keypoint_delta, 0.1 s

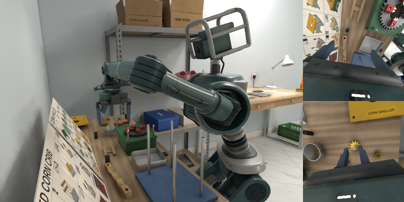R -336 350 1278, -30 94 -17, -51 0 86, 30. L -159 253 775, 0 100 1, 91 0 42, 110. Base. Camera 455, 0 22 98, 100 2 0

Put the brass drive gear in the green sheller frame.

R497523501 L500500500 B500500500
